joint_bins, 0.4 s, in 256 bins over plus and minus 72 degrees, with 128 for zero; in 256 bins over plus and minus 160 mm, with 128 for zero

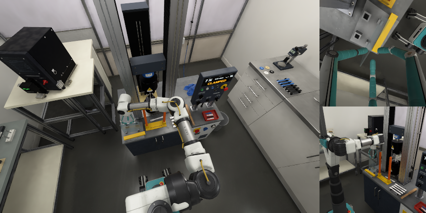R joints 92 7 -106 80 99 -69 -105, 597 115 239, -4 13 -99, -100 6 5, 29, tips 0 -21 200, 18 10 199, -18 11 200. Torso joints 433. Base. Head -15 57. Camera 51 -22 1246, 52 -14 -84, -26 -97 0

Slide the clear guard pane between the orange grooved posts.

122 126 125 124 123 133 127 42 128 128 128 128 128 128 128 128 128 127 128 128 128 128 128
